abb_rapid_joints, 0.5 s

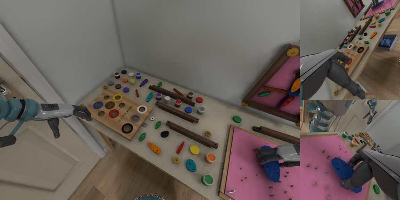R joints -17 48 35 101 91 -96 -83, 295 -461 50, 0 0 -100, 27 96 0, 53, tips 14 13 125, 24 81 126, 6 81 125. L joints 42 86 -45 128 87 -46 -12, 399 289 140, 0 0 -100, -64 77 0, 96, tips 15 12 123, 23 -106 124, 6 -106 125. Torso joints 263. Base. Head 0 49. Camera 164 0 555, 66 0 -75, 0 -100 0
T_ROB_R: MoveAbsJ [-16.6,48.3,35.4,101.2,91.0,-95.7,-83.2], vmax, fine, tool0;
T_ROB_R: g_MoveTo 53.4;
T_ROB_R: Set_thumb [14.3,12.7,124.8];
T_ROB_R: Set_index [23.6,81.1,125.7];
T_ROB_R: Set_middle [6.3,81.2,125.3];
T_ROB_L: MoveAbsJ [42.2,85.9,-45.4,128.2,86.5,-45.8,-11.7], vmax, fine, tool0;
T_ROB_L: g_MoveTo 96.0;
T_ROB_L: Set_thumb [15.2,12.0,123.1];
T_ROB_L: Set_index [23.3,-105.6,124.3];
T_ROB_L: Set_middle [6.1,-106.2,125.3];
Set_torso [262.9];
Set_base [0.0,0.0,0.0];
Set_head [0.0,48.6];

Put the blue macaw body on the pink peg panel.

T_ROB_R: MoveAbsJ [-16.4,47.9,34.6,100.5,90.4,-95.0,-84.0], vmax, fine, tool0;
T_ROB_R: g_MoveTo 38.5;
T_ROB_R: Set_thumb [14.3,17.0,124.7];
T_ROB_R: Set_index [23.2,78.4,125.6];
T_ROB_R: Set_middle [6.3,80.1,125.1];
T_ROB_L: Set_middle [5.6,-106.2,125.3];
Set_base [0.0,-0.1,0.0];
Set_head [-0.1,48.6];
